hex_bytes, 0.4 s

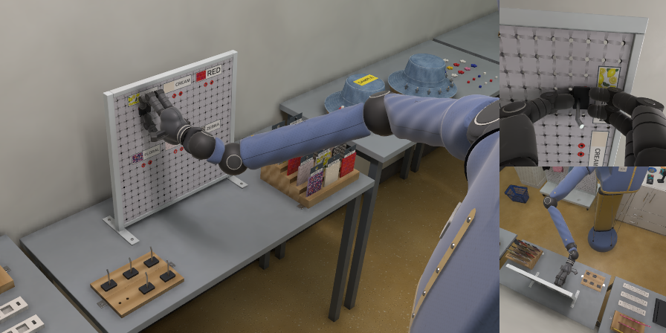R -269 898 1631, -69 -1 72, 1 -100 0, 21, tips 0 -25 157, 15 19 158, -15 19 158. Base. Camera 2076, 3 56 83, 100 -5 0

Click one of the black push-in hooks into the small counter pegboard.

8077DF743800800800F638008008008008008008008008008097FC803
